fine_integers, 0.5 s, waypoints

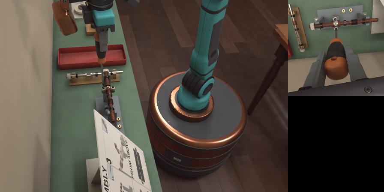R 629 212 1183, 0 0 -100, 4 100 0, 31. Camera 783 827 1684, -29 -59 -75, -93 36 8
62937,21151,118291,702,31370,-10,3126

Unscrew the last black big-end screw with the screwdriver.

63010,21337,118291,16921,26447,-29,24
